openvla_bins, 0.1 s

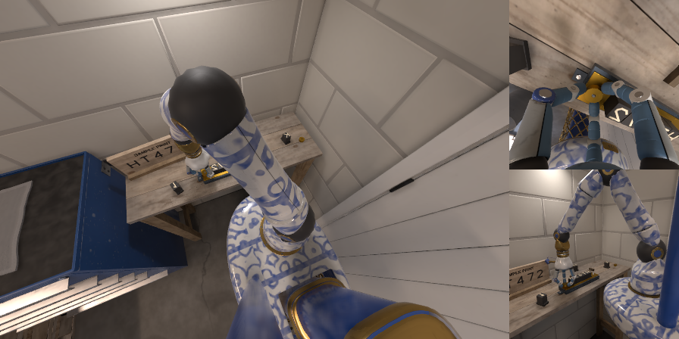R -214 11 729, 0 48 88, 92 -34 18, 27, tips 0 -22 145, 18 11 146, -18 11 145. Base. Camera 687, 0 -48 -88

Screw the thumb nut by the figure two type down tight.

128 128 128 128 121 116 55 128 128 128 129 129 128 128 128 128 128 128 128
